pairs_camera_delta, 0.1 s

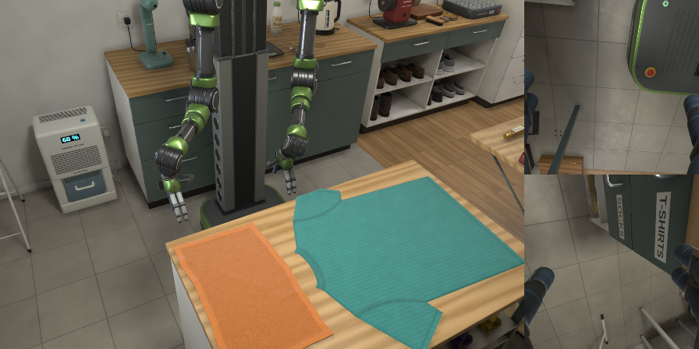R -310 137 1570, 14 93 33, 43 25 -87, 107, tips 0 -62 147, 12 62 148, -12 62 148. L 88 25 1820, -2 78 62, -45 -56 69, 126, tips 0 75 145, 12 -74 147, -12 -74 147. Base. Camera 1901, 2 -78 -62

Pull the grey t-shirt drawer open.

R: position x=+21 y=+2 z=+13 rotation rx=-6.9 ry=+2.1 rz=-2.9 grip=-11 thumb thumb_x=+0 thumb_y=+6 thumb_z=+0 index index_x=+0 index_y=-5 index_z=-1 middle middle_x=+0 middle_y=-5 middle_z=-1 | L: position x=+0 y=+0 z=+0 rotation rx=-0.1 ry=+0.0 rz=+0.0 | base forward=+0 left=+0 turn_left=+0.0
